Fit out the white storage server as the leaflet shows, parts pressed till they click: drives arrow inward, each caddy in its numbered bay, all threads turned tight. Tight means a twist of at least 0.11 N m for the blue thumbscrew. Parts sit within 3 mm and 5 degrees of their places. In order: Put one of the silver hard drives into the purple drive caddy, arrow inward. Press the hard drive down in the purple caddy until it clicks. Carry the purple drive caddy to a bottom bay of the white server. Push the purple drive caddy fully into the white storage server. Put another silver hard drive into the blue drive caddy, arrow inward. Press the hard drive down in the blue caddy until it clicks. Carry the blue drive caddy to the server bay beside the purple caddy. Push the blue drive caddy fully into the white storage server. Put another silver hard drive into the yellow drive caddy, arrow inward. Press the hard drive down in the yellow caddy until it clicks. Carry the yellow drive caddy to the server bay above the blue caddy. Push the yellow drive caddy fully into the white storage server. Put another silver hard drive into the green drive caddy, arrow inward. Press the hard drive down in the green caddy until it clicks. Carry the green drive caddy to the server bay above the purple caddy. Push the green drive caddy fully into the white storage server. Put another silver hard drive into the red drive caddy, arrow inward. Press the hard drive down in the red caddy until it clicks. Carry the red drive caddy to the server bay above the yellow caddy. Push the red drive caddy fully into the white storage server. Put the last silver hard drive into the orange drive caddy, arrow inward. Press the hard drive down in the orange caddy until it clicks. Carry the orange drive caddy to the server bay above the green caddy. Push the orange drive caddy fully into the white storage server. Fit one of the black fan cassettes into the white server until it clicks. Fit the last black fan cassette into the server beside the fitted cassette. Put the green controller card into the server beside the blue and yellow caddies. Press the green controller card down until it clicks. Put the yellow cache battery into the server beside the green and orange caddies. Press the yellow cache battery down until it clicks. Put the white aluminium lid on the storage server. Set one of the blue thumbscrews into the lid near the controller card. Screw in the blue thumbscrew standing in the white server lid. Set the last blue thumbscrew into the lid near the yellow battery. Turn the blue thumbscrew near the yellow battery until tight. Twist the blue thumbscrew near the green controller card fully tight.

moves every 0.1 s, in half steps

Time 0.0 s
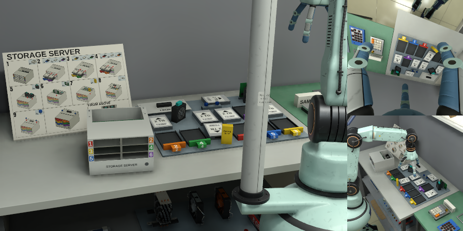C526 R611601610501600500400501492142t500418647i571541647m429541647e601534522

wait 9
R498502500t500501500i499500500m501500500
R491512506500502500500t500512500i490494500m510494500
R482526513
R467550525500506500500t500511499i491495499m509495499
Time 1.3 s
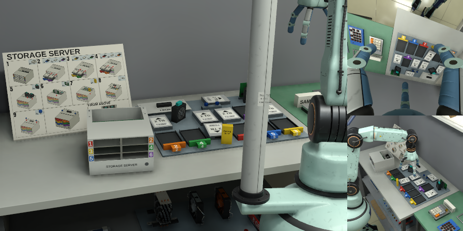C526 R609603611501600500400501493128t500428647i563536647m437536647e601534524

R453570534500508500500t500507499i491495499m509495499
R444584542500510500500t500506500i490495500m510495500
R441588543500510500500t500505500i490494500m510494500
R439588544500510502500t500505500i489494500m511494500
